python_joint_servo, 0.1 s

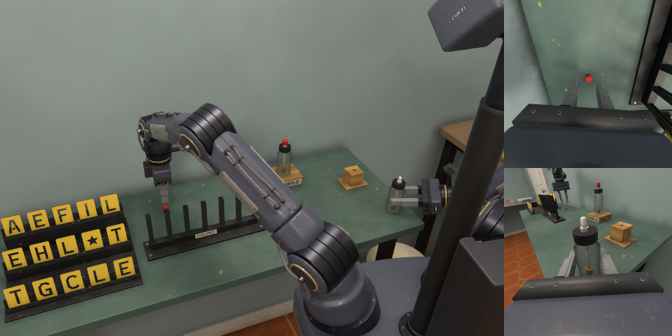R joints 52 47 20 123 68 49 9, 404 -145 50, 41 89 -21, 91 -42 0, 42. L joints 32 43 3 63 -21 66 -109, 520 510 59, 0 0 -100, -100 -6 0, 32. Torso joints 517. Base. Camera -551 468 894, 80 -16 -58, -19 -98 1
right.servo_j([0.905, 0.823, 0.347, 2.140, 1.183, 0.864, 0.160])
right.gripper.move(0.042)
left.servo_j([0.554, 0.744, 0.047, 1.093, -0.366, 1.148, -1.905])
left.gripper.move(0.032)
torso.move(0.517)
base.move(0.000, 0.000, 0.000)

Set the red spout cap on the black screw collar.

right.gripper.move(0.037)
left.servo_j([0.556, 0.754, 0.046, 1.098, -0.368, 1.134, -1.903])
